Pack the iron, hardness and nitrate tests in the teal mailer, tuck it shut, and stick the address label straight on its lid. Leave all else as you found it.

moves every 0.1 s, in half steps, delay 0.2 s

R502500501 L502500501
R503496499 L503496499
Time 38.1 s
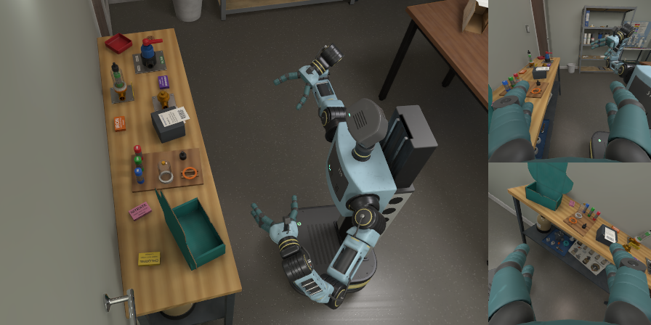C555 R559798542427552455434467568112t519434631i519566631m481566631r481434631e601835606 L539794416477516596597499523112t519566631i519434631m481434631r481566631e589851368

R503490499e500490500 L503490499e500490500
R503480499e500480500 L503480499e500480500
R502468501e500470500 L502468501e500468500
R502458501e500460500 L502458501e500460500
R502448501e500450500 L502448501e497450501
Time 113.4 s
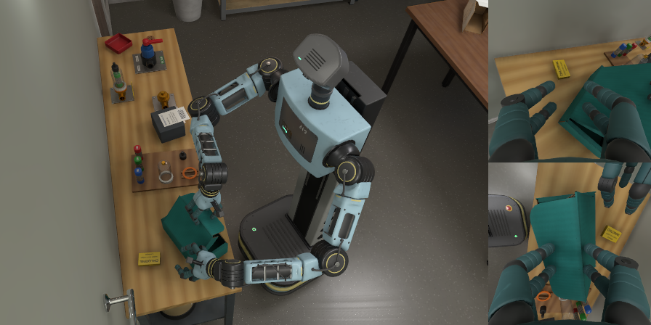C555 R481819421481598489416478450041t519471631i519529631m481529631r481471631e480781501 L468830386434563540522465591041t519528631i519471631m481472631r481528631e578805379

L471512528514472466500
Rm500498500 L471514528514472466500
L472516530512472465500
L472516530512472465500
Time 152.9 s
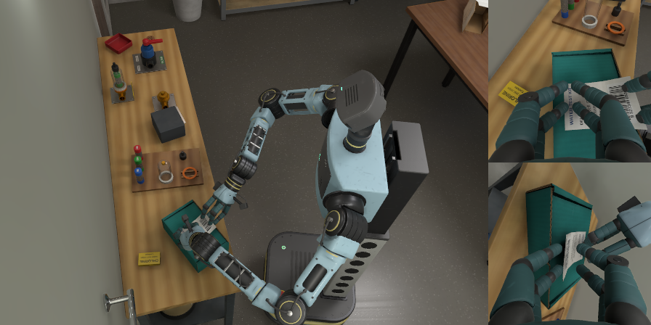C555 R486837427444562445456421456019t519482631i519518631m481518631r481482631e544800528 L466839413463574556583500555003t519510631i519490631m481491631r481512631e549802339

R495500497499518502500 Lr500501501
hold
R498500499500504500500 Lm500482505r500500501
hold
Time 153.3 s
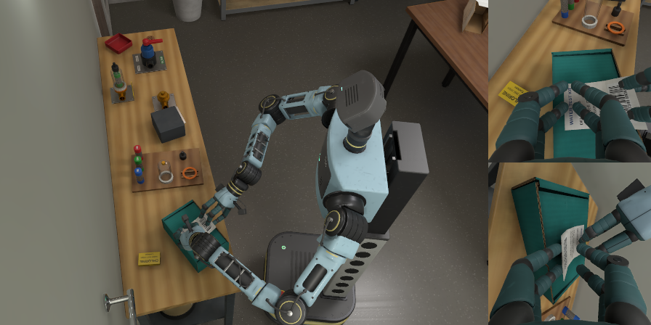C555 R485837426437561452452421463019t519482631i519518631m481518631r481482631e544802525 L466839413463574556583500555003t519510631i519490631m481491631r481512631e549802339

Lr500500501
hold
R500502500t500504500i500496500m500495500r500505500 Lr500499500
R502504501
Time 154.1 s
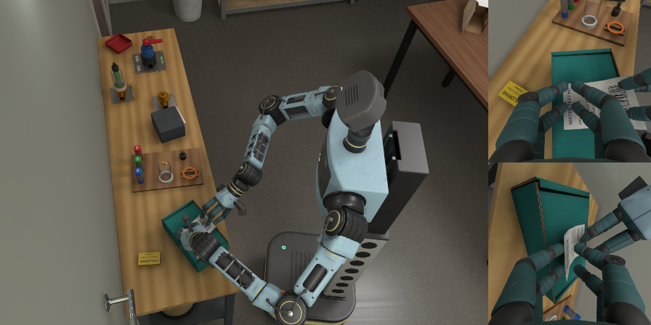C555 R485837427437561452451421463010t519487631i519513631m481513631r481487631e545803525 L467838413462575555582500557003t519510631i519490631m481485633r481511632e550802338

R508502502t500504500i500495500m500495500r500505500 L559486454500460500500m500505498
R509502505t500504500i500495500m500495500r500505500 L564492453500456500500m500513496
Rt500504500i500495500m500496500r500505500 L555504461500462500500m500514496r500500499
R503502504t500504500m500499500 L538518473500474500500m500510497
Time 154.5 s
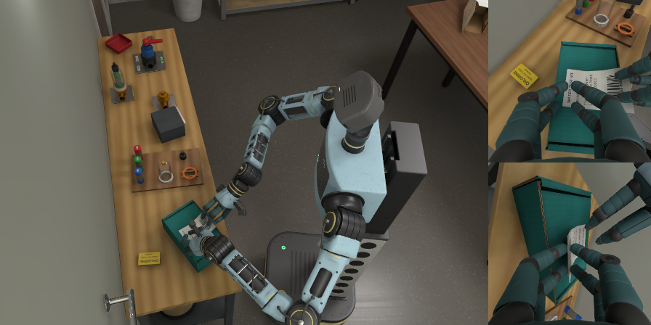C555 R486838427437561452451421463000t519492631i519508631m481508631r481492631e545803525 L475836404451575546568500573003t519510631i519490631m481480634r481510632e560797329

Rt500502498i500495497m500494497r500505497 L521524486
Rt500505497i500490495m500489495r500509495 L510518494
Rr500509495
Ri500492496
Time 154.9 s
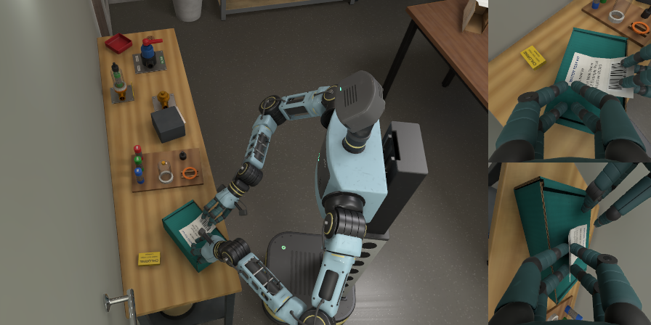C555 R486838427437561452451421463000t519492631i519506631m481507631r481494631e545803526 L479839400446574540560500580003t519510631i519490631m481490631r481510631e565796326

hold
hold
hold
Lm500501501
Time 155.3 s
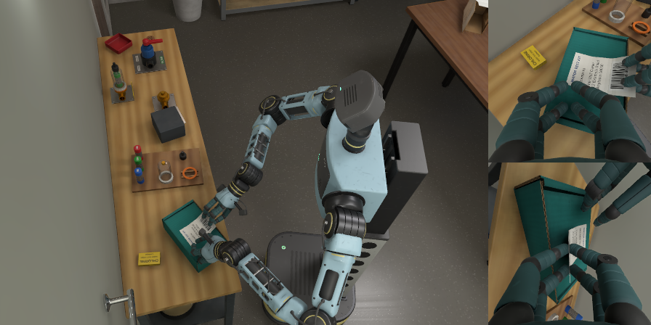C555 R486839427437561453451421463000t519493630i519506631m481506631r481494631e545803526 L479839400446574540560500580003t519510631i519490631m481490631r481510631e565795326

R504498502
hold
hold
hold
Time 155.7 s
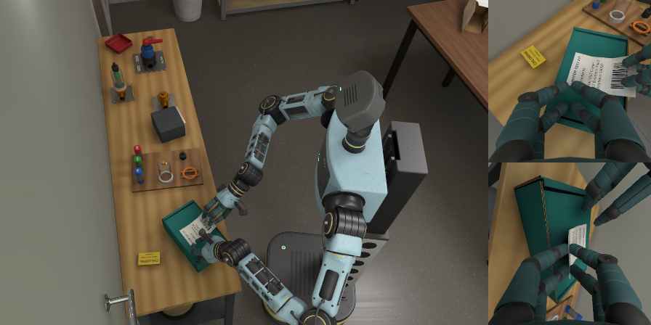C555 R486838427437561453451421463000t519493630i519506631m481506631r481494631e545803526 L479839400446574540560500580003t519510631i519490631m481491631r481510631e565795326

R498484499499498502500
R492466498495496504500 L504502500
R486452497494496506500 L506486497500502500500
R484446496493496508500 L509468491500506500500
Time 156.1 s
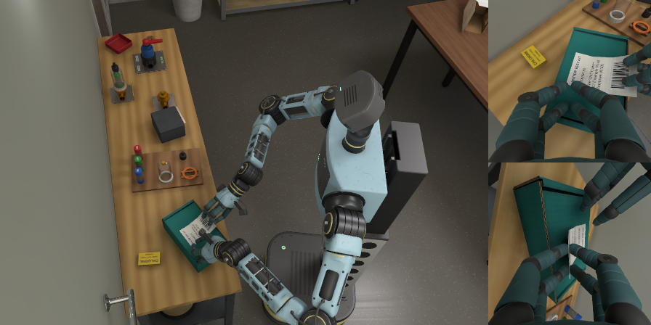C555 R486836427437560451452420463000t519493630i519506631m481506631r481494631e545803526 L479839400446574540560500580003t519510631i519490631m481491631r481510631e565795326

R488442493493498510500 L509454484500518500500
R487440491493498510500 L508456477500528500500
R485442490493500510500 L507462474500536500500
R484448487493500510500 L504466475500538500500
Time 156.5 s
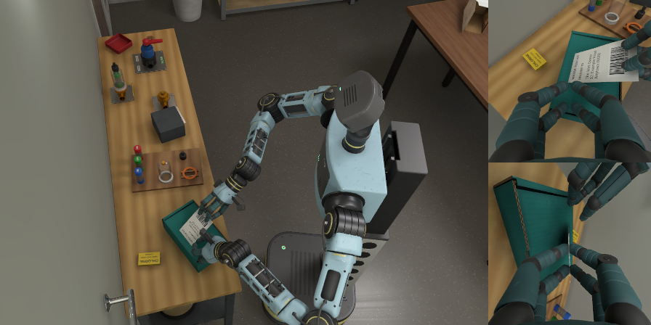C555 R482825425434554448458416466000t519493630i519506631m481506631r481494631e543800526 L481832397451574546568500573003t519510631i519490631m481491632r481510631e565788322

R481472485 L504470480500536500500
R479496484495500504500 L502476483500530500500
R486508488 L503484490502520501500
hold
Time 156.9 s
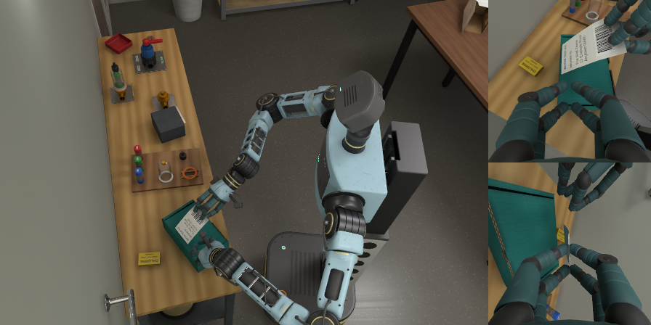C555 R479820423433551446461414468000t519493630i519506631m481506631r481494631e542799524 L481828394460574554581500559003t519510631i519490631m481491632r481510631e566782320

R502502501
hold
L502498501
L502498501
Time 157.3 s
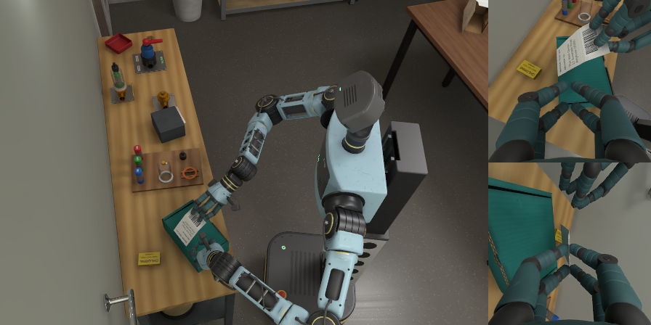C555 R478821422432550446461413469000t519493630i519506631m481506631r481494631e542800523 L481827393463574556583500555003t519510631i519490631m481491632r481510631e566781320

hold
hold
L503498504
hold
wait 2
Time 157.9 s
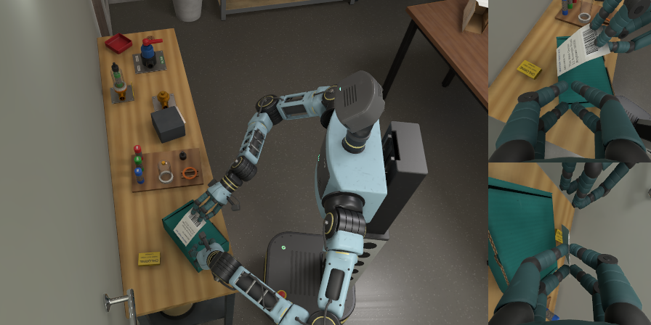C555 R478821422432550446461413469000t519493630i519506631m481506631r481494631e542800523 L481827393463574556583500555003t519510631i519490631m481491632r481510631e566782320

R498514499e497500496
R496528498500502500500e502506492
R496534498e505510491 L502498501
R500530500500502500500e507512492
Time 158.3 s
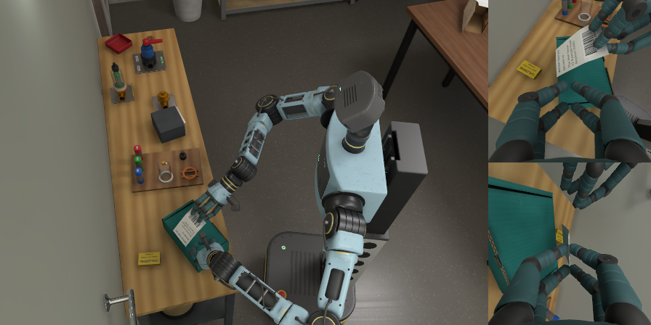C555 R477825421432550446461414469000t519493630i519506631m481506631r481494631e542800523 L481827393463574556583500555003t519510631i519490631m481491632r481510631e566782320

R504528505
R508526507 L500500504
R510524510501500498500 L491504518
R512524511502500496500 L477510535
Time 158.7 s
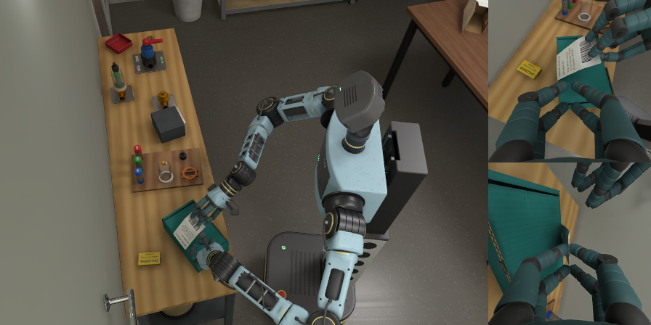C555 R477829422432550447461413469000t519493630i519506631m481506631r481494631e543802522 L481827393463574556583500555003t519510631i519490631m481491632r481510631e565782320

R512524511505500496500i500493497m500490495 L464516551
R512524511506500494500 L456520560
R511526508507500492500 L454520564
R511524508507500490500 L454522564
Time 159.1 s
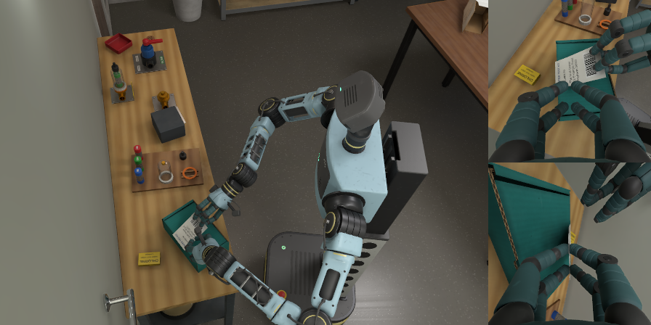C555 R479834423433553448458415467000t519493630i519506631m481506631r481494631e544803523 L476830400463574556583500555003t519510631i519490631m481491632r481510631e559792326

R510524507508500489500 L461524556
R508522507508500489500 L468530546
R507514504507500492500 L477532533500500500500
R504506502 L486530522
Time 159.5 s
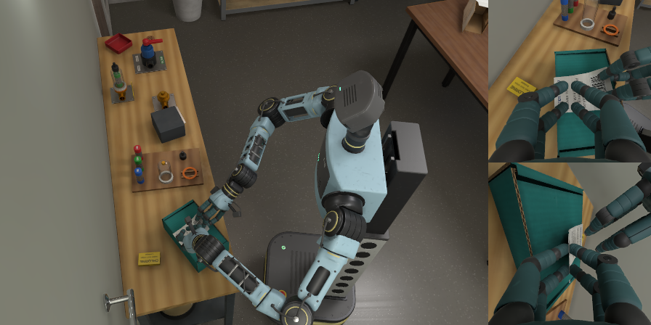C555 R481839424437560451452420463000t519493630i519506631m481506631r481494631e544803523 L468835411463574556583500555003t519510631i519490631m481491632r481510631e551800336

R502500501 L494524511
R500500500 L499518506499500502500
R500498500
R498498499 L502508501m500499500
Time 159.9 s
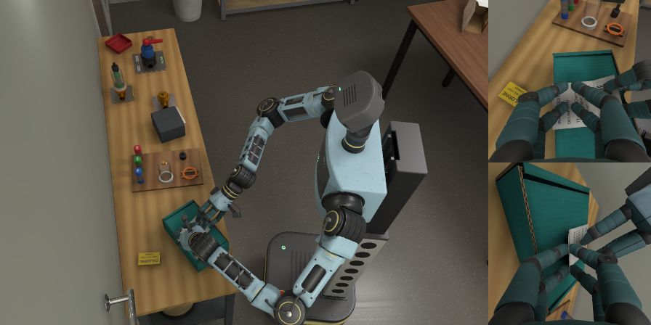C555 R481839424438561452452421462000t519493630i519506631m481506631r481494631e543803522 L466839413463574556583500555003t519510631i519490631m481492631r481510631e549802339

hold
R498500499 Lm500498500
hold
Lm500497501
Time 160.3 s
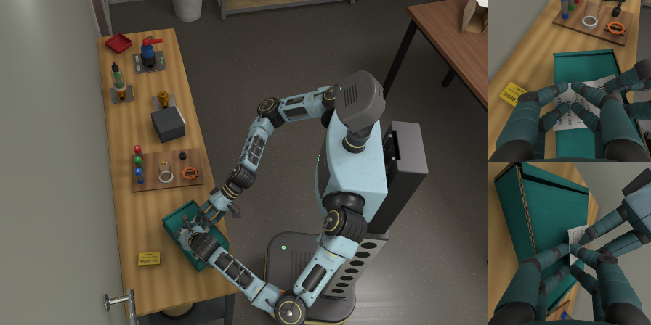C555 R480840424438562451451421462000t519493630i519506631m481506631r481494631e543803522 L466839413463574556584501555003t519510631i519490631m481492630r481510631e549802339

hold
Rt500503499i500495498m500492496r500507497 Lm500496502r500500501
R502494501t500501500i500498499m500497499r500502499 L504508502
R500490500t500499500i500501500m500501500r500499500 L504510502
R496490498500494500500t500497500i500503500m500504500r500497500 L504512502m500496502r500500501
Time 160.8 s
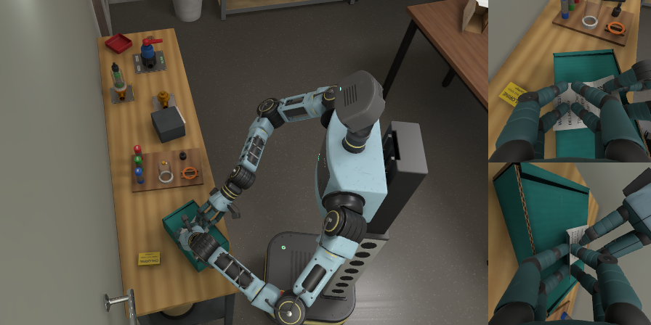C555 R480839424438562451451421462000t519493630i519506631m481506631r481493631e543803522 L466839413463574556584500555003t519510631i519490631m481492630r481509631e549802339

R496492498500488500500t500495500i500505500m500506500r500495500
R496492498500480500500t500490500i500511500m500511500r500490499 Lm500495503
R498492499500476500500t500489500r500489499
R504494502500470500500t500490499r500490499e483462523
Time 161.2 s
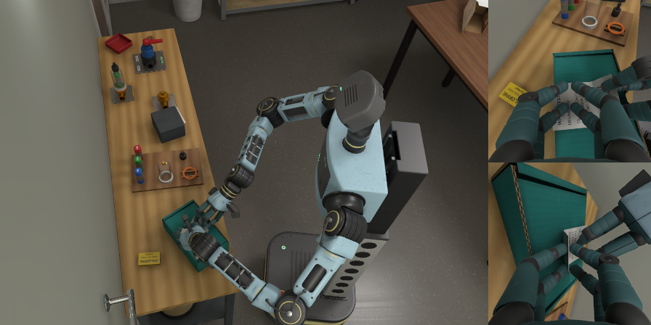C555 R480838423441561448454421459009t518486631i519511631m481512631r481488631e542801522 L466839413463574556583501555003t519510631i519490631m481491630r481509631e549802339

R508496507500470500500r500493500 Lr500501501
R512496511 L502512501
R514496512500494500500t500501500i500498500m500497499r500499500 Lr500501501
R512498511501514498500t500506499i500493498m500492497r500507498 Lm500494503
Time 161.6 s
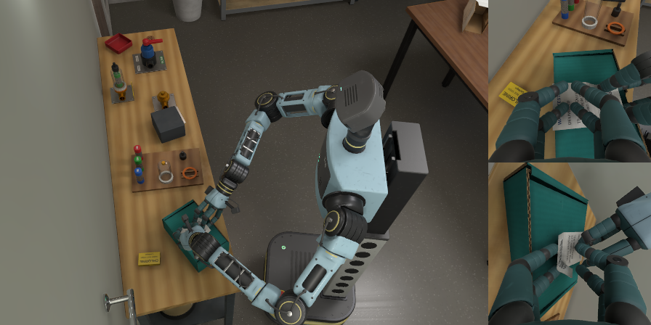C555 R480838423449561439461421453025t518476630i519517631m481518631r481477631e540795526 L466839413463574556583500555003t519510631i519490631m481492631r481509631e549803339

R511498508501532498500t500508499i500490497m500489497r500511497 Lr500501500
R510496507501544498500 Lm500493503
R510496507500548500500t500505499i500494498m500494498r500509497 Lr500501500
R508496507502546501500t500504500i500496499m500496499r500508497 Lm500491503
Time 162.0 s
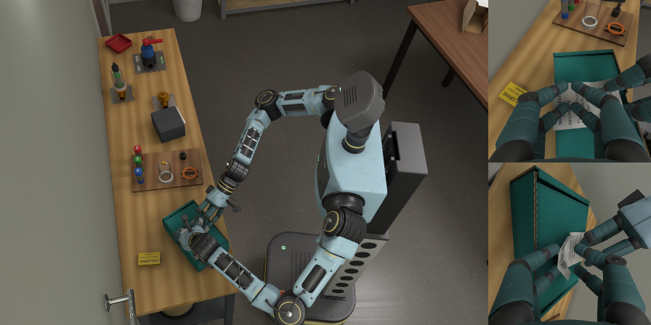C555 R481838424445562444456421456013t518481630i519511629m481510629r481482631e542800525 L466839413463574556584500555003t519510631i519490631m481493631r481510631e549803339

R510494507500540500500t500501500i500499500m500499500r500506497
R509494509500520500500t500499501i500501501m500501501r500504498 Lm500490503
R510492510499498502500i500502502m500502502r500502499 Lm500489504r500499500
R509492512500478500500i500503502m500503502r500501499
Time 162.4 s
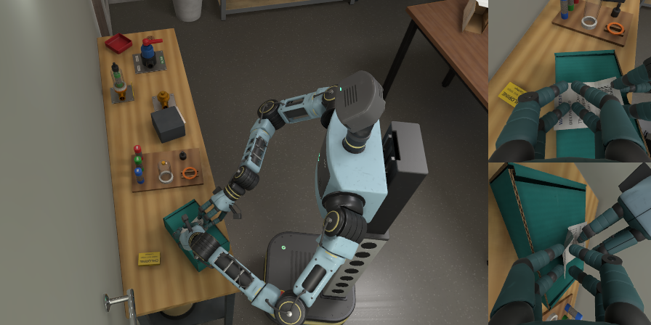C555 R482838425433562459447421468006t519485629i519507628m481506628r481484631e544805519 L466839414463574556584500555003t519510631i519490631m481493630r481511631e549803339

R509492512500468500500r500501499 Lm500488504r500498500
R509492509500476500500t500501500i500502501m500503501r500500499
Rt500503499m500501501 Lm500487504
Lm500487504r500497500
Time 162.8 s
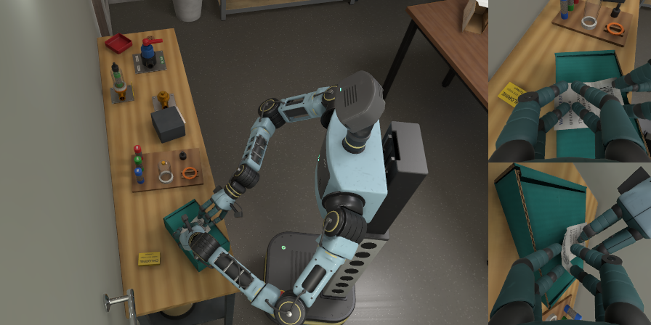C555 R483837426438561451452421462012t519481631i519509630m481508630r481484631e544802524 L466839414463574556584500555003t519510631i519490631m481493630r481511631e549803339

Rt500501499i500507500m500507500 Lm500487504
Rt500498501i500508501m500509501r500498501 Lm500487504r500498500
Rt500498501
hold
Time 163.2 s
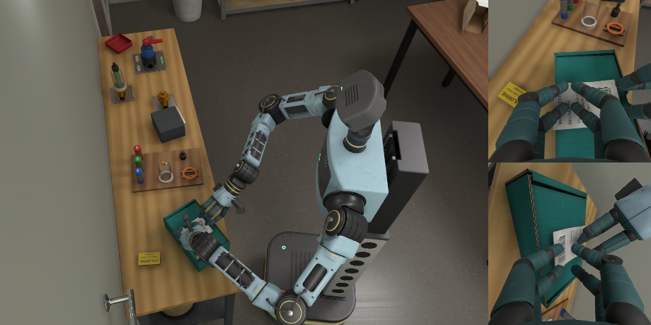C555 R484836426439561450453421461013t519484630i519513630m481512631r481484630e544802525 L466839414463574556583500555003t519510631i519490631m481491631r481510631e549803339

R498502499 Lm500487504
R496502498 Lr500498499
hold
hold
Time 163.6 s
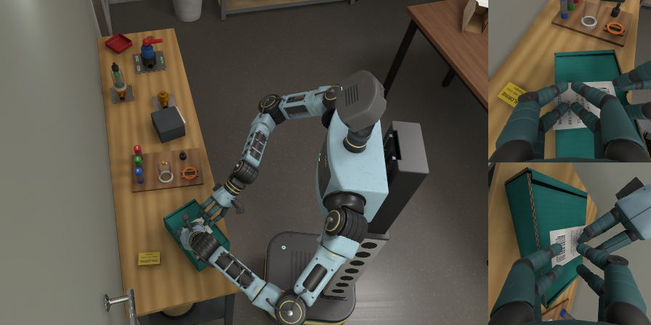C555 R483837426439561450453421461020t519482631i519518631m481518631r481482631e544802525 L466839414463574556583500555003t519510631i519490631m481491631r481510631e549803339

Lm500486504
hold
Lm500486505
R504498505
R514494512503504499500e501494512 Lm500485505
R516484513505506496500 L503504495
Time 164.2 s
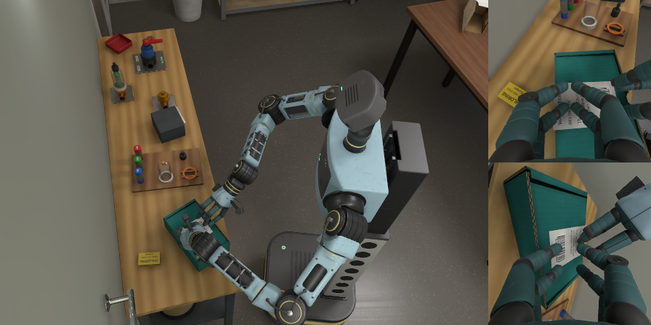C555 R483837426439561450453421461020t519482631i519518631m481518631r481482631e544802525 L466839414463574556583500555003t519510631i519490631m481491631r481510631e549803339

R507472504507506492500 L510490490500496500500
R491468488508504489500 L523482478500488500500e521480470
R475478471508502489500 L539482466500474500500r500501500
R460490460510500490500 L556484460500466500500m500505498
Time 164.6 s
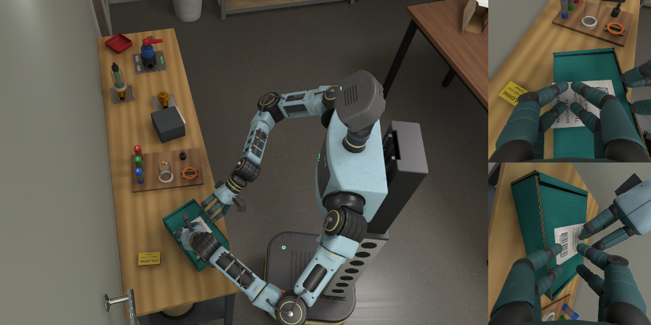C555 R484833427441566454447425460020t519482631i519518631m481518631r481482631e542799525 L468837411461574554581500559003t519510631i519490631m481479635r481508631e551802337

R450502455509500491500 L563490459500460500500m500511496
R442508451507500490500 L558498463500464500500m500511496
R436510450507500490500 L546508470500470500500m500507497
R438512451507500490500 L531518480500480500500m500504499
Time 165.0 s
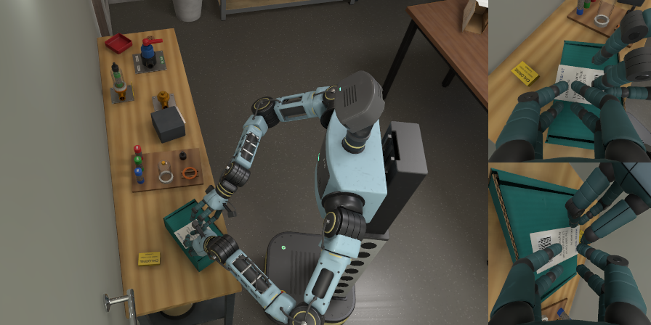C555 R476833420445572457443430456020t519482631i519518631m481518631r481482631e536796514 L477836404450574545567500574003t519510631i519490631m481487632r481509631e560796328

R444514456507500492500 L519526490
R457518466 L511522497
R473522479 L505514498
R485524490500500500500
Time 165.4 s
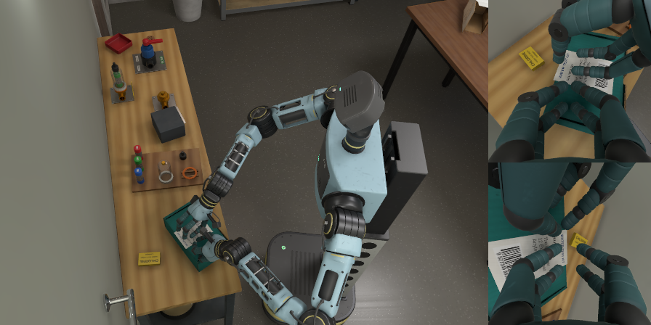C555 R465836412449576461440436453020t519482631i519518631m481518631r481482631e533792499 L480839401446574541560501580003t519510631i519490631m481491631r481509631e565795326

R492524493
R504518502
R519510515
R533508527t500499500
